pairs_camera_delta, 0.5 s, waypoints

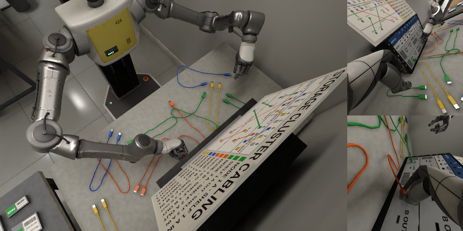R 48 199 862, 51 73 46, 76 -63 16, 2, tips 17 39 134, 17 66 137, 7 48 68, -11 47 60. L 305 -207 890, -7 59 80, 11 -80 59, 14, tips 15 -29 134, 16 -73 135, 7 -47 80, -11 -44 71. Base. Camera 941, -1 -38 -93

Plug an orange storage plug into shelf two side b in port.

R: position x=+6 y=+11 z=-1 rotation rx=-0.1 ry=+0.2 rz=+0.2 grip=-2 thumb thumb_x=+4 thumb_y=+34 thumb_z=-16 index index_x=+8 index_y=-39 index_z=-20 middle middle_x=+0 middle_y=+0 middle_z=+0 ring ring_x=+0 ring_y=+0 ring_z=-1 | L: position x=+0 y=+1 z=+0 grip=+1 thumb thumb_x=+0 thumb_y=+0 thumb_z=+0 index index_x=+0 index_y=+0 index_z=+0 middle middle_x=+0 middle_y=+0 middle_z=+0 ring ring_x=+0 ring_y=+0 ring_z=+0 | base forward=+0 left=+0 turn_left=+0.0
